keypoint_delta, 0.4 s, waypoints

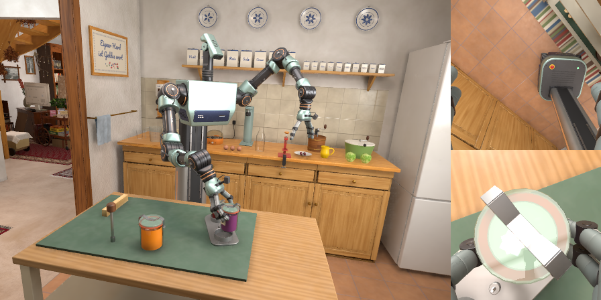R 37 482 961, 52 80 -29, -48 0 -88, 58, tips 0 -39 145, 12 36 147, -12 36 147. L 427 259 1466, 0 100 0, -84 0 -54, 126, tips 0 75 145, 12 -74 147, -12 -74 147. Base. Camera 604, 1 24 97, 100 -5 0

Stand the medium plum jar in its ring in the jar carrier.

R481530514491501486504501512t500519497i500485498m500485498 L500500500500500501500500501 B499500500
